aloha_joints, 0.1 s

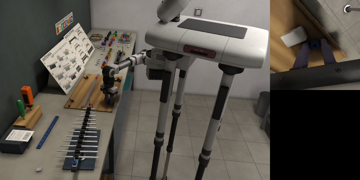R joints 61 80 -99 142 77 -92 -1, 531 58 29, 0 0 -100, -99 13 0, 28. Torso joints 684. Base. Camera -182 1115 917, 38 -76 -53, -88 -47 4
[1.068, 1.390, -1.728, 2.475, 1.335, -1.613, -0.023, 0.25, 0.684, 0.000, 0.000, 0.000]

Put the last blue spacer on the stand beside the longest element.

[1.070, 1.383, -1.747, 2.471, 1.316, -1.606, -0.025, 0.25, 0.684, 0.000, 0.000, 0.000]
